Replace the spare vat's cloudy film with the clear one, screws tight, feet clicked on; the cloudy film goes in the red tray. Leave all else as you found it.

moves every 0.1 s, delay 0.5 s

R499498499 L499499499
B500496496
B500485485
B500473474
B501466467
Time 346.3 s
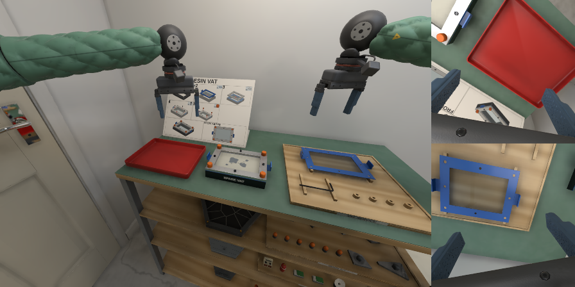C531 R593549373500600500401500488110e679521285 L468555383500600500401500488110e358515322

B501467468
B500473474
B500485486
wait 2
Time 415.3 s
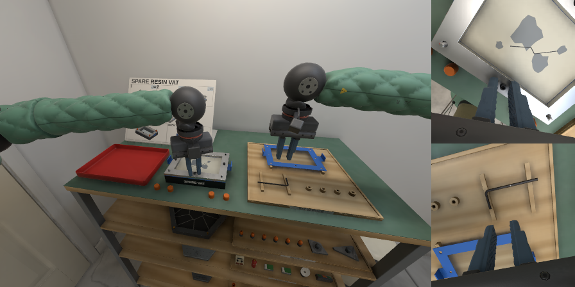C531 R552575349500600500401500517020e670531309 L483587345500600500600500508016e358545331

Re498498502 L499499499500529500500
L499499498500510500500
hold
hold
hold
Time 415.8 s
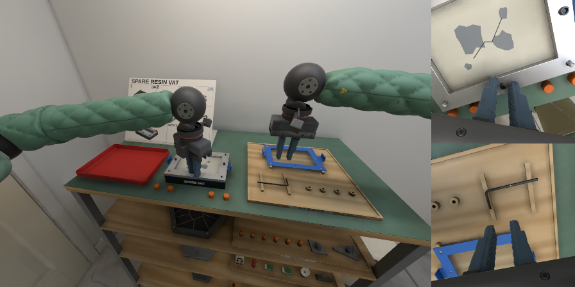C531 R552575349500600500401500517020e670531309 L483587345500600500561500421016e359551332

L499498499500476500500
L499498499500452500500
L499498499500445500500
L500498499500445500500e500490499
L500498499500446500500
L499498498500447500500e499490498
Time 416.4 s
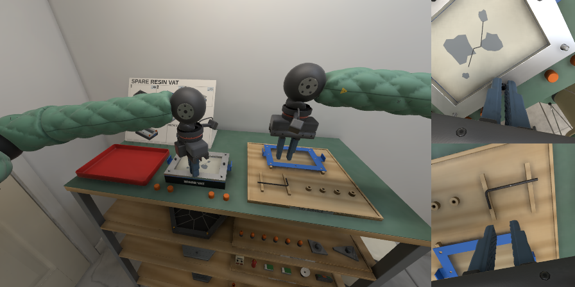C531 R552575349500600500401500517020e670531308 L483588344500600500557500418007e359550332

L499498499500447500500
L499498499500447500500e500489498
L500498499500446500500
L500498499500446499500
L500498499500445499500e501490498
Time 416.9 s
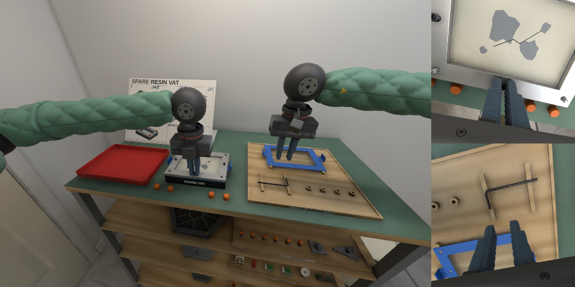C531 R552575349500600500401500517020e670531308 L483588345500600500600500507007e359544331

L499498499500446500500
L499498499500447500500e502488498
L499498499500447500500
L499498499500446500500e500487497
L499498499500445500500
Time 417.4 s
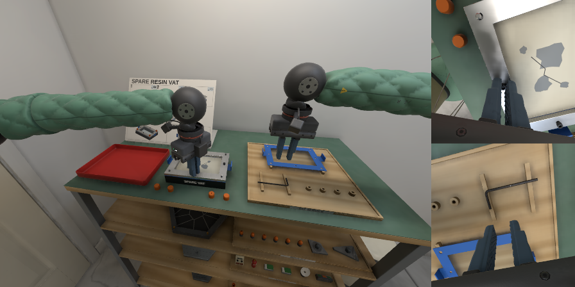C531 R552575349500600500401500517020e670531308 L483588345500600500546500589007e358537329

L499498499500446500500
L499498499500447500500e503488498
L499498499500447500500
L499498499500446500500e502486497
L499498499500445500500
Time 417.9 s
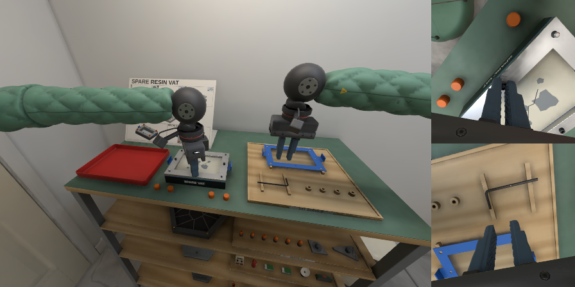C531 R552575349500600500401500517020e670531308 L483588345500600500449500586007e358530327

L499498499500445500500e503484496
L499498499500444500500
L499498499500444500500
L499498499500443500500e504484496
L499498499500449500510
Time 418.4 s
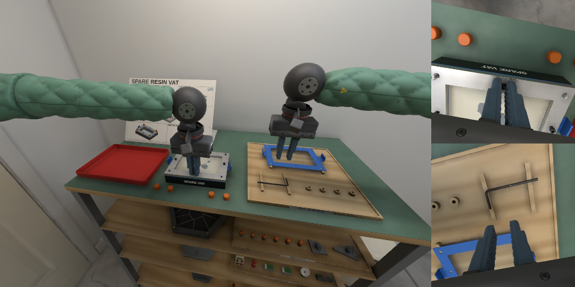C531 R552575349500600500401500517020e670531308 L483588345500600500400500501007e359521325

L499498499501471500509
hold
L499498499500499500500
L499499499500505500500
L500499499500526500500
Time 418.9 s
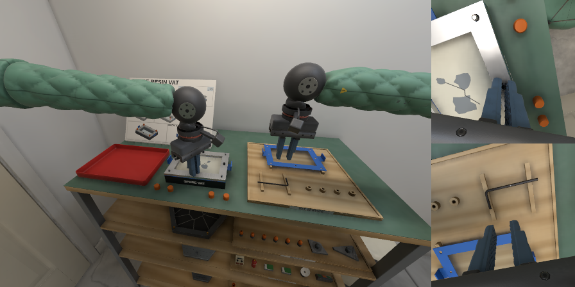C531 R552575349500600500401500517020e670531309 L483588345500600500451500413007e361512322

L500499498500547500500e499518508
L499499499500555500500
L499499499501555500500e498519507
L499499499501555500500
L499499499500555500500
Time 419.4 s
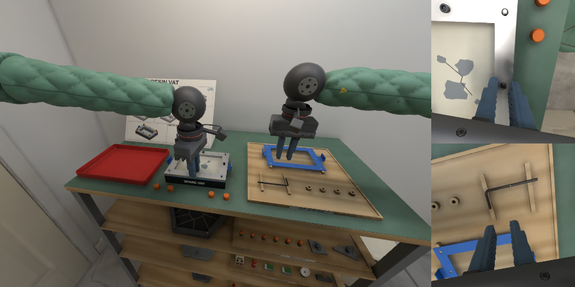C531 R552575349500600500401500517020e670531309 L483587345500600500458500409016e360513322

L499499499500555500500e501520507
L499499499500554500500
L499499498500553500500e499516505
L499499499501554500500
L500499499501554500500
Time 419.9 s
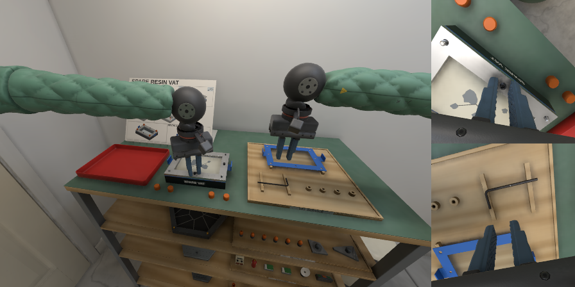C531 R552575349500600500401500517020e670531308 L483587345500600501401500490016e359523325

L500499499500554500500e501517506
L499499499500553500500
L499499499501553500500
L499499499501553500500e502514504
L499499499500553500500
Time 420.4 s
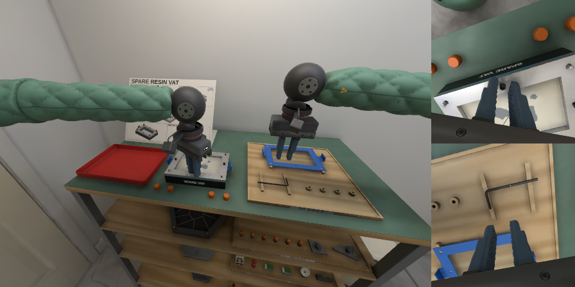C531 R552575349500600500401500517020e670531308 L483587345501600501440500580016e358531328

L499499498500553501500
L500499499501553500500e503516505
L500499499501553500500
L499499498500554500500e503515504
L499499499500553500500
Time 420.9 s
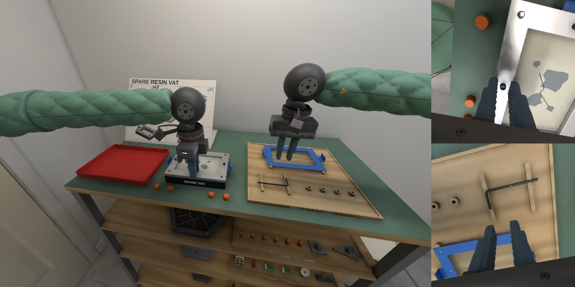C531 R552575349500600500401500517020e670531308 L483587345501600500537500593016e358538329

L499499499500554500500e501513503
L500499499500554500500
L500498499501554500500
L499499499500553500500e502514503
L499499499500548500484
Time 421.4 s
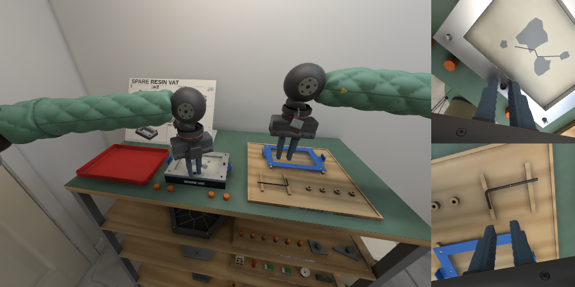C531 R552575349500600500401500517020e670531308 L483587344500600500598500518016e359545331

L499499499500528500500
L499499498500510500500
hold
hold
hold
